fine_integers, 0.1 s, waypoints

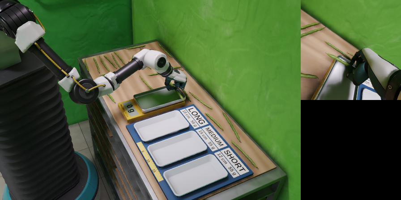R 502 -506 64, 0 1 -100, 92 -39 0, 0, tips 18 35 106, 19 55 108, 6 44 66, -10 41 59, -22 41 54. Base. Camera -376 -1231 966, 54 54 -65, 71 -70 0
50186,-50572,6381,-26119,-17316,-112,0,1777,3500,10610,1931,5500,10802,628,4352,6643,-1023,4115,5912,-2175,4116,5361,0,0,0

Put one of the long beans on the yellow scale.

50153,-50577,5221,-26157,-17372,-94,33,1757,3669,10487,1968,5224,10669,624,4350,6691,-950,4064,5954,-2132,4112,5346,7,-2,5
